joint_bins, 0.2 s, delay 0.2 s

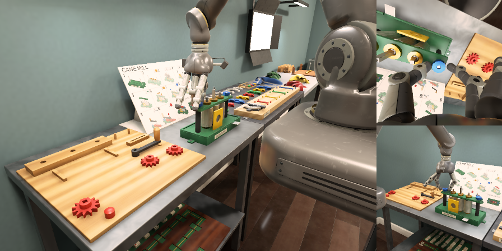R joints 36 25 21 111 -26 53 -132, 535 -148 157, 0 2 -100, -34 94 1, 37, tips 0 -31 176, 30 124 157, 0 29 178, -30 125 157. Torso joints 761. Base. Camera 26 496 384, 61 -70 -37, -75 -66 0

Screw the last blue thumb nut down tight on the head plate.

136 130 138 128 120 130 81 62 128 128 128 128 128 128 128 128 128 128 128 128 128 128 128 128
